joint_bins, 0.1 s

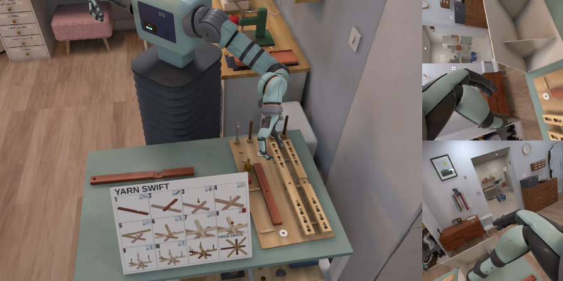R joints 102 56 -50 129 -134 68 -62, 342 73 596, -2 91 -42, 100 4 4, 81, tips 13 -10 103, 18 89 104, 3 90 105. L joints -13 60 46 102 76 -89 -9, 318 690 299, 2 58 -82, -100 8 3, 45, tips 13 -10 105, 20 -67 106, 5 -68 105. Torso joints 350. Base. Camera 1091 1012 1185, -56 -41 -72, -59 81 -1

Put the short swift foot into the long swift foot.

128 128 128 128 128 128 128 255 128 128 128 128 128 128 128 128 128 126 120 130 122 137 134 104 123 128 133 129 128 125 129 128 126 129 128 128 128 128
